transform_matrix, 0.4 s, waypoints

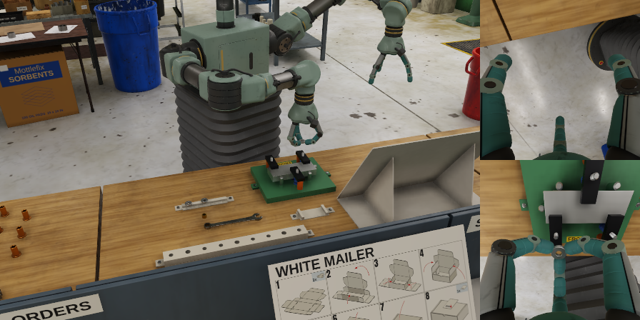R 415 36 112, 0 0 -100, -76 -65 1, 17, tips 0 -19 132, 14 8 132, -14 8 132. L 375 477 234, 0 0 -100, 0 -100 0, 142, tips 0 82 147, 71 -41 147, -71 -41 147. Base. Camera 1321 -791 788, -72 46 -52, 56 83 -3
right matrix: 0.645 -0.764 -0.005 0.415 -0.764 -0.645 -0.003 0.036 -0.001 0.005 -1.000 0.112; gripper: 0.017; thumb: 0.000 -0.019 0.132; index: 0.014 0.008 0.132; middle: -0.014 0.008 0.132
left matrix: 1.000 0.000 -0.001 0.375 0.000 -1.000 -0.001 0.477 -0.001 0.001 -1.000 0.234; gripper: 0.142; thumb: 0.000 0.082 0.147; index: 0.071 -0.041 0.147; middle: -0.071 -0.041 0.147
base: 0.000 0.000 0.000

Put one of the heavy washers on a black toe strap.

right matrix: 0.656 -0.755 -0.004 0.416 -0.755 -0.656 0.000 0.042 -0.003 0.003 -1.000 0.075; gripper: 0.003; thumb: 0.000 -0.017 0.131; index: 0.011 0.007 0.131; middle: -0.011 0.006 0.131
left matrix: 1.000 0.000 0.000 0.375 0.000 -1.000 0.000 0.476 0.000 0.000 -1.000 0.235
